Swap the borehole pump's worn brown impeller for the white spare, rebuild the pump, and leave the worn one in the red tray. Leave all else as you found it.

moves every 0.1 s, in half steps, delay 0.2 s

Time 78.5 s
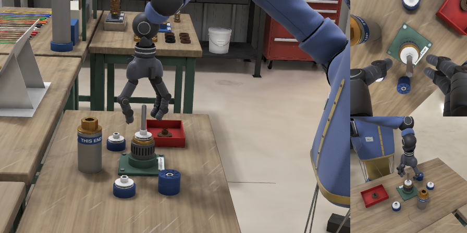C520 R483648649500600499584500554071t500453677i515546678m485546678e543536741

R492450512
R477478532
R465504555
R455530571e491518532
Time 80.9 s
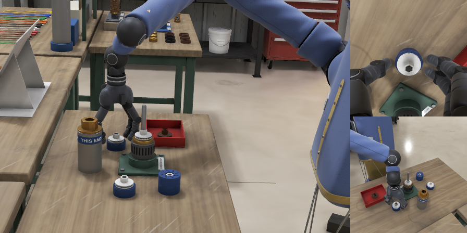C520 R460686684500600500585500553071t500453677i515546678m485546678e532558758

R502506498t500505500i500495500m500495500
Rt500505500i500495500m500495500
Rt500505500i500495500m500495500
Rt500506500i500495500m500495500
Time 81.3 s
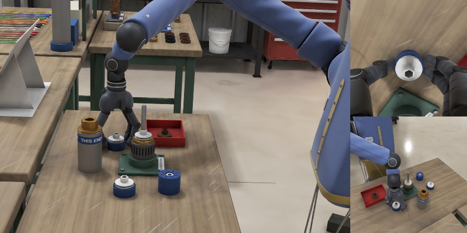C520 R460688684500600500585500553058t500459677i515540678m485540678e531560758

Rt500500499i500495500m500501500
R502486498t500504499i500498500m500498500
R502470498t500508498i500495499m500494499
R502444496t500514497i500493498m500491498e514472494
R504422494i500491498m500490498e520460490
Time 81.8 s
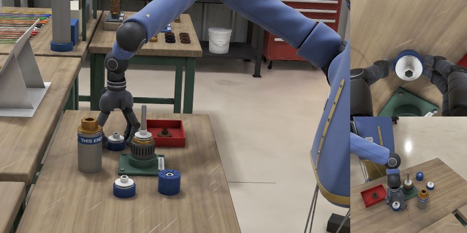C520 R460687684500600500585500553056t500460677i515537678m485539678e532558758

R508404490t500513497i500490498m500490498e524454488
R512398484e526452486
R514400476e526452480
R519402470e526454475
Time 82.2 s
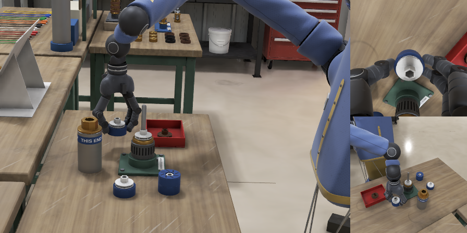C520 R461669683499600500585500553053t500462676i515537678m485538678e538547757

R525406460e527456471
R531412455e525460468
R537418445e523462466
R543428437e519466462
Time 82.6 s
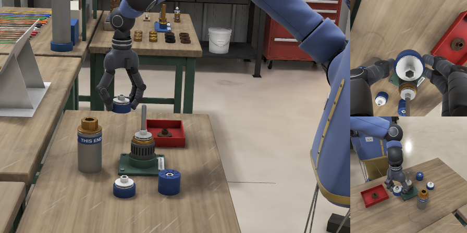C520 R465649676499600500585501553053t500462676i515537678m485538678e545537751

R547442429e515474460
R551456425e511480460
R549478425e501492464
R545496431e493502470
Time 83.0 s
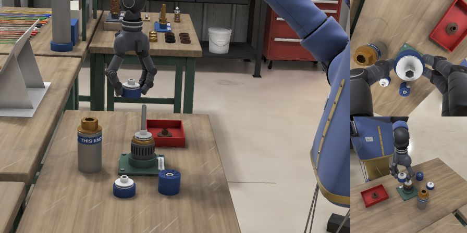C520 R474635662499600500585500553053t500462676i515537678m485538678e549530743

R531514455e488510482
R516518476e486514494
R506512492e490512502
Re494506502
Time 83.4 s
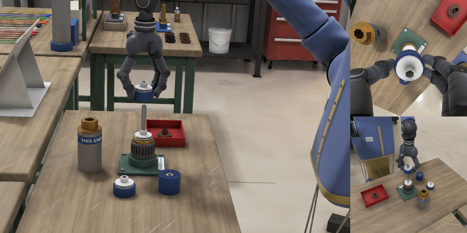C520 R482635650500600501585500553053t500462676i515537678m485538678e548530739

hold
hold
R500508500500502500500
R500520500500504500500
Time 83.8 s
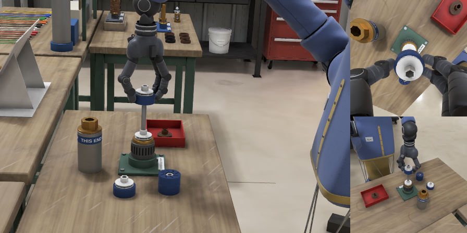C520 R483636649500600500585500553053t500462676i515537678m485538678e548531739

R502530500500506500500
R502532500500506500500
R502526498500504500500
R502520498
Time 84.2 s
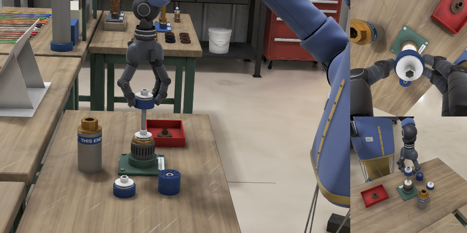C520 R483642650500600500586500550053t500462676i515537678m485538678e545534741

R504522496
R502526498
R502536498
R502546496
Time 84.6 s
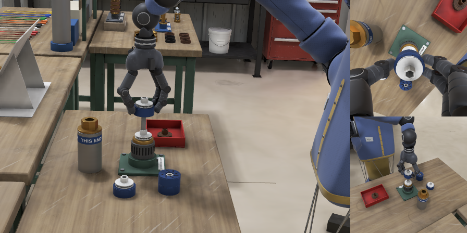C520 R483647650500600500587500549053t500462676i515537678m485538678e542537741

R502550496e480528500
R500548498e482524500
R502538498
R502530498
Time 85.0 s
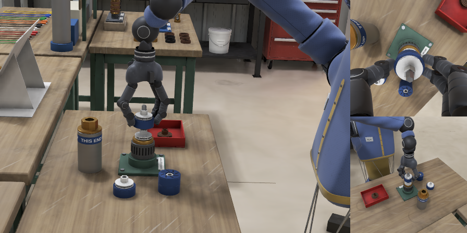C520 R483658650500600500587500549053t500462676i515537678m485538678e539542741

R502520498
R502514498
R502506498
hold
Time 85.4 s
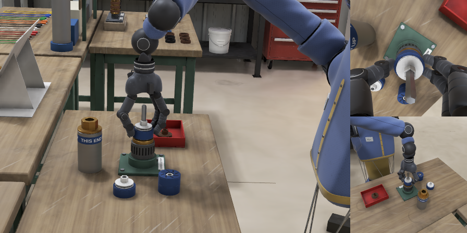C520 R483664650500600500587500549053t500462676i515537678m485538678e536545742

R502500498
hold
Rt500509499i500493499m500493499
Rt500503500i500498500m500497500
R502498498t500499500i500501500m500501500
Rt500498500i500502500m500502500
R502496498t500497500i500504500m500504500
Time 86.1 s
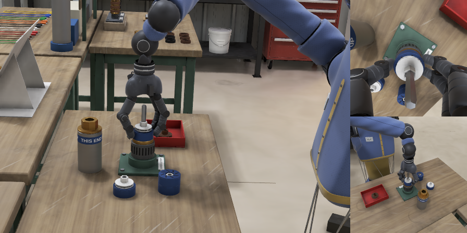C520 R483665650500600500587500549056t500460677i515538678m485539678e536545742

R502484498t500496500i500504500m500504500
R502470498t500493500i500508500m500507500
R502448498i500506500m500505500
R502430498
R502422498t500499500
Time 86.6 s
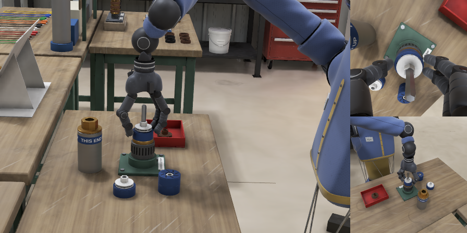C520 R483661650500600500587500549067t500454677i515543678m485544678e538542742

R502422498e528462489
R500422496e530462485
R500426490e526468480
R497448472e511482464
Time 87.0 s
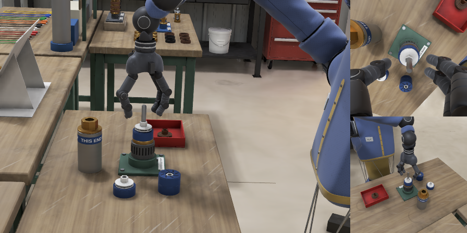C520 R483644650500600500587500549071t500452677i515546678m485546678e545534740

R491472450e497494446
R485504424500498500500e481512428
R482528410
R482544410500498500500
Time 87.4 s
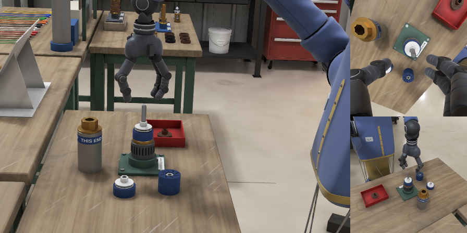C520 R481635642500600500587500549071t500452677i515546678m485546678e546532729

R484552414500498502500
R486562420500498502500
R485568424500498502500
R487576430
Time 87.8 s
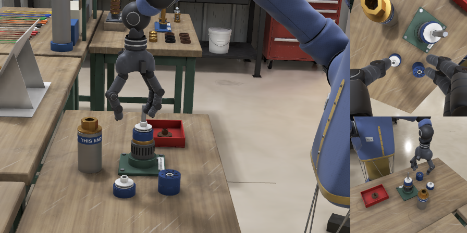C520 R477645623501600500586499551071t500452677i515546678m485546678e539540712

R489580438498498502500
R491582452
R493578466500498502500
R498558482e482536480
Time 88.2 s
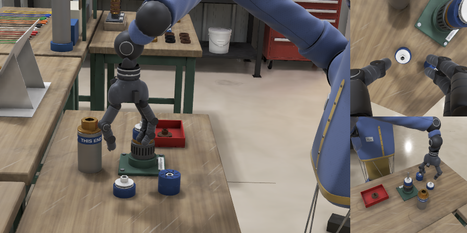C520 R474663609501600500585499552071t500452677i515546678m485546678e533552699

R502536492e488522494
R502514500e492514502
Re496508502
hold
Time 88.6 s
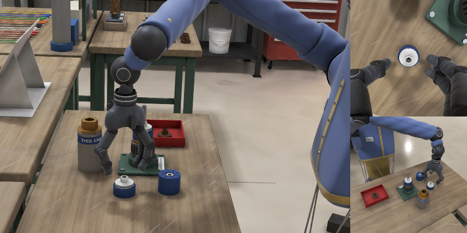C520 R473674605500600501585500553071t500452677i515546678m485546678e530557696

hold
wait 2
R502496502
hold
hold
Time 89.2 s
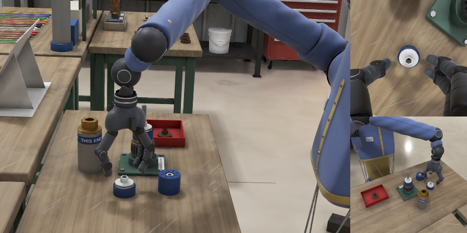C520 R473674605500600500585500553071t500452677i515546678m485546678e530557697

hold
R502508500
R502518500
R500534498
R500546498
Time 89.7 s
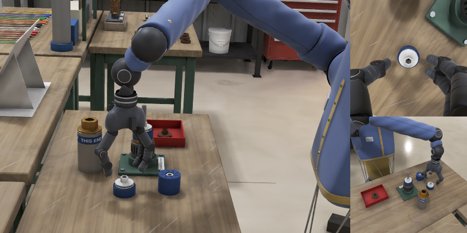C520 R473675605500600500585500553071t500452677i515546678m485546678e530558697

R502546500
R502536500t500504500i500496500m500496500
R502526498t500505500i500495500m500495500
R502518498t500505500i500495500m500495500
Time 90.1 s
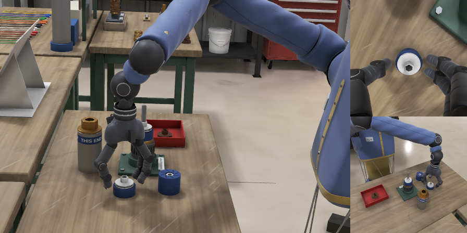C520 R473685605500600500585500553071t500452677i515546678m485546678e527564697

Rt500505500i500495500m500495500
Rt500505500i500495500m500495500
Rt500505500i500495500m500495500
R502498500t500501500i500495500m500499500
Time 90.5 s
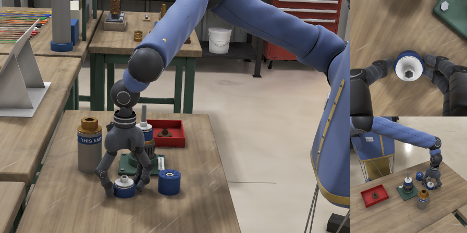C520 R473688605500600500585500553059t500458677i515540678m485540678e526566697

R502496500i500495500
R502484500t500504499i500498499m500497499
R502468500t500509498i500496499m500494499
R502440504t500514497i500493498m500491498
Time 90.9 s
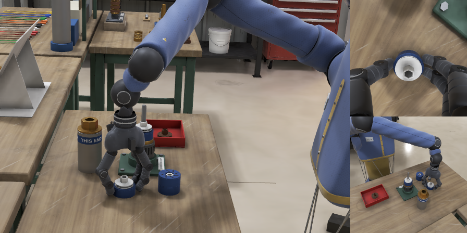C520 R473687605500600500585500553056t500459677i515536678m485539678e526565697

R504416508t500514497i500492498m500491498
R508402518i500491498m500490498e528444517
R507398528e532440523
R511398538500498498500e531442533
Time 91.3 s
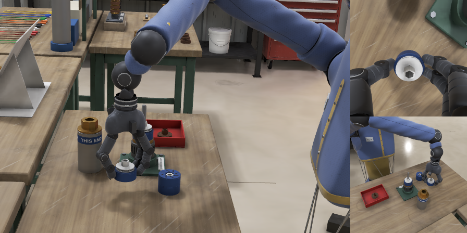C520 R473671607499600500585500553053t500462676i515536678m485538678e531555700

R513404548e531444541
R513410558
R515414564
R519422570
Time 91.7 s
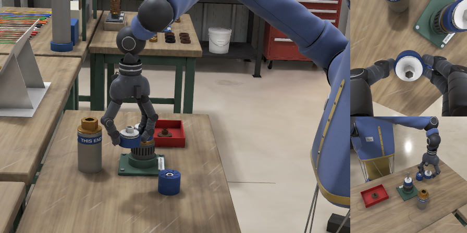C520 R475651618500600500584500554053t500462676i515536678m485538678e538542709

R521428576
R520438584
R522452588
R520478580
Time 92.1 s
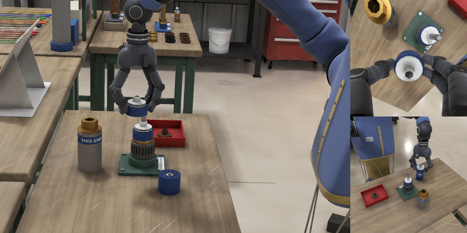C520 R479635635500600500584500554053t500462676i515536678m485538678e545532725

R517502566
R509518540e501504536
R506522514
R504514500
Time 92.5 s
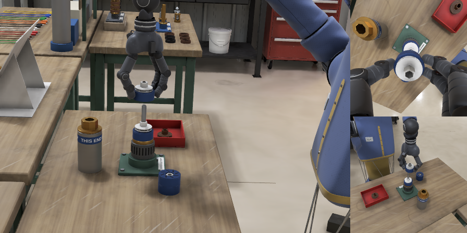C520 R482634649500600499584500554053t500462676i515536678m485538678e548530739

R502504500
hold
hold
R502512498
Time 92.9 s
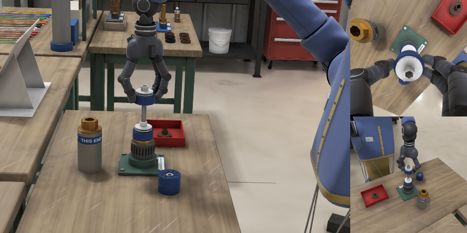C520 R483637650500600500584500554053t500462676i515536678m485538678e548531739

R502524498
R502532498
R502532498
R502528498
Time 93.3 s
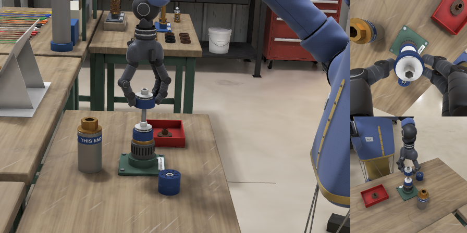C520 R483641650501600500585499553053t500462676i515536678m485538678e546533740

R502524498
R504532496
R502542496
R500544496
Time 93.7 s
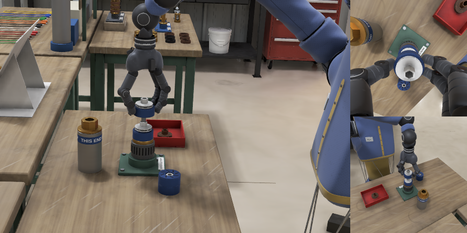C520 R483648650500600500584500553053t500462676i515536678m485538678e543537741

R502540496e484520502
R502528498
R502518498
hold
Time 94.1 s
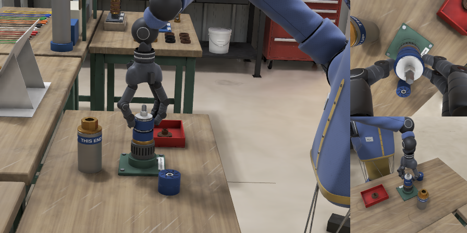C520 R483657650500600500584500553053t500462676i515536678m485538678e540541741

hold
R502500498
hold
Rt500509498i500493499m500492499
R502498498t500503500i500498500m500497500
Rt500499500i500501500m500501500
Rt500498500i500502500m500502500
R502496498t500497500i500503500m500503500
R502486496t500496500i500504500m500504500
R502470496t500493500i500508500m500507500
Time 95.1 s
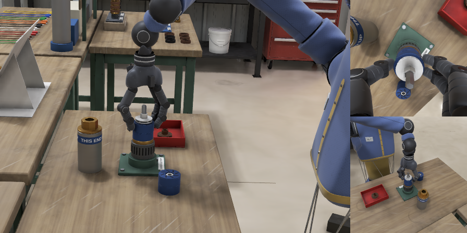C520 R483658650500600500584500554057t500459677i515538678m485540678e539541741

R502448498m500505500
R502432498
R502424498
R504430496
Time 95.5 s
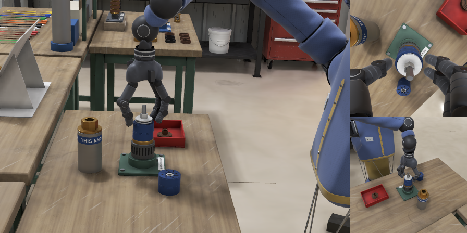C520 R483650650500600500584500554070t500453677i515545678m485546678e543537741

R508450486
R515474470e510486476
R527502449
R539524431
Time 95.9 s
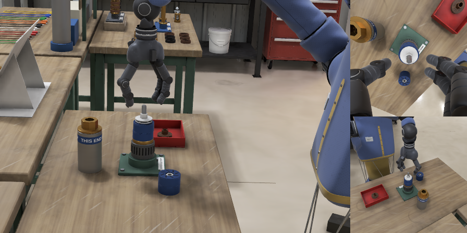C520 R484638648500600500585500553071t500452677i515546678m485546678e547531738

R543544423
R541552423
R541558425
R541564429
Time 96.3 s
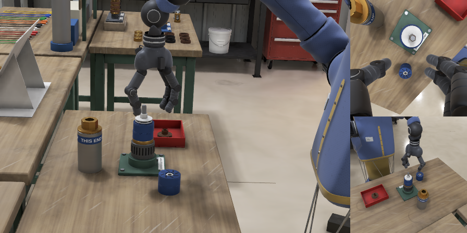C520 R492644633500600500584499554071t500452677i515546678m485546678e543535728

R537570433
R535574437e471542453
R529574447
R523568460
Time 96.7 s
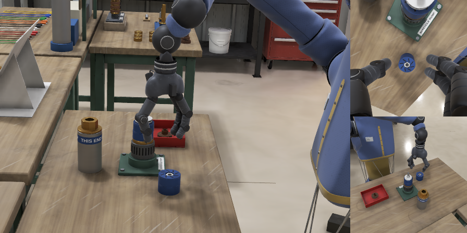C520 R500659619501600501585499553071t500452677i515546678m485546678e536543717

R514554476
R506532490
R504514498
hold
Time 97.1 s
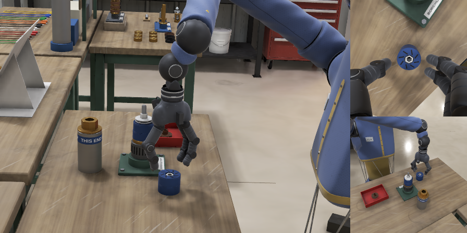C520 R503673611501600500585499553071t500452677i515546678m485546678e532551712

R502498500
hold
hold
R500506498
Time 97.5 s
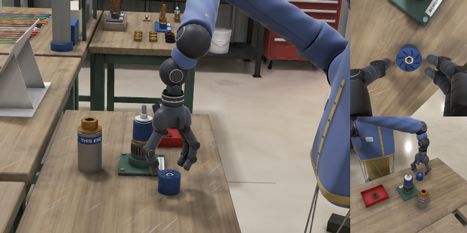C520 R504674611500600500584500554071t500452677i515546678m485546678e532551712

R502518498
R502534500
R500546500
R500546500
R500536498t500504500i500496500m500496500
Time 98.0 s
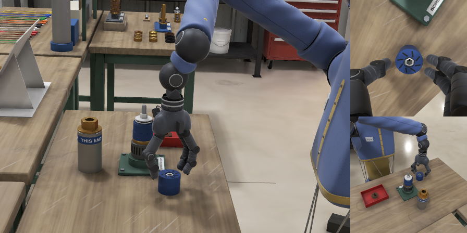C520 R504680611500600500584499554071t500452677i515546678m485546678e529555711

R502526498t500505500i500495500m500495500e492514496
R502516500t500505500m500495500
R502506500t500505500i500495500m500495500
Rt500505500i500495500m500495500
